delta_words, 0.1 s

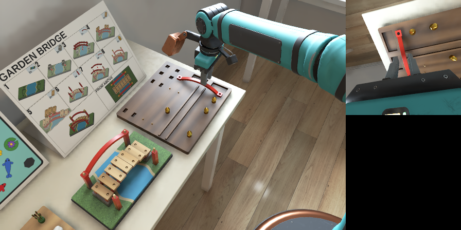R 109 717 723, -2 100 -1, -52 -2 -85, 25. Camera 786, -1 79 62, 100 1 0

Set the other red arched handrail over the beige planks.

R left 1 down 13 near 1
